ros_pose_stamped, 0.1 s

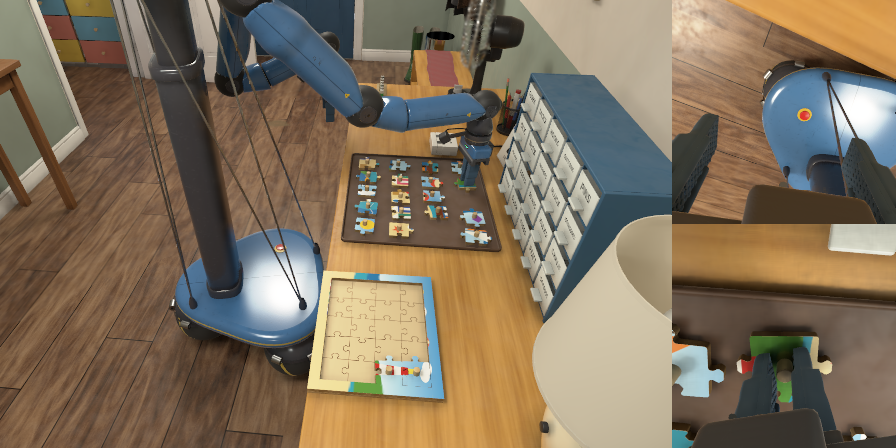R 640 -167 27, 0 0 -100, 4 -100 0, 15. L 290 250 53, 0 0 -100, 0 -100 0, 94. Base. Camera 131 -1174 750, 10 76 -64, 99 -13 0
right_pose: {position: {x: 0.6398, y: -0.1675, z: 0.0265}, orientation: {x: 1.000, y: 0.021, z: -0.001, w: 0.001}}
right_gripper: {position: 0.0155}
left_pose: {position: {x: 0.2900, y: 0.2504, z: 0.0525}, orientation: {x: 1.000, y: 0.000, z: 0.001, w: 0.001}}
left_gripper: {position: 0.0940}
base: {forward: 0.0000, left: 0.0000, turn_left: 0.000}

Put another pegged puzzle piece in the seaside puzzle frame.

right_pose: {position: {x: 0.6397, y: -0.1675, z: 0.0265}, orientation: {x: 1.000, y: 0.021, z: -0.001, w: 0.001}}
right_gripper: {position: 0.0000}
left_pose: {position: {x: 0.2899, y: 0.2503, z: 0.0526}, orientation: {x: 1.000, y: 0.000, z: 0.001, w: 0.001}}
